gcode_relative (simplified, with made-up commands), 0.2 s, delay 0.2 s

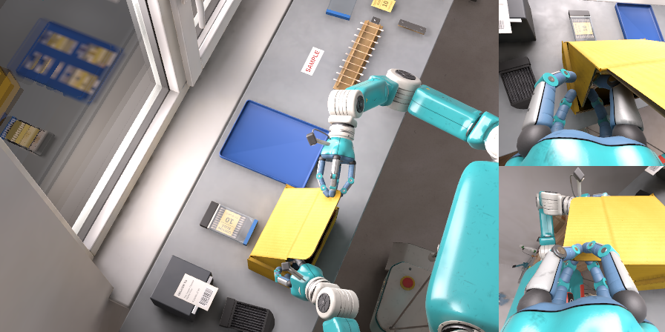R 456 30 233, -18 96 -23, -4 -25 -97, 4, tips 0 -7 123, 9 0 123, 0 11 124, -11 0 124. L 498 207 130, 63 -36 -69, 31 -70 64, 28, tips 0 20 123, 20 0 123, 0 -21 123, -20 0 123. Base. Camera 369 661 1808, 17 -36 -92, -93 -36 -3

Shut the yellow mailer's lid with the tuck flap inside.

T1 G91 G1 X0.0 Y0.0 Z0.0 A0.0 B0.0 C0.0 S0.0
T1 M100 (middle) 1.0 -0.1 0.9
T2 G91 G1 X-12.6 Y2.1 Z12.5 A0.0 B0.0 C0.0 S26.1
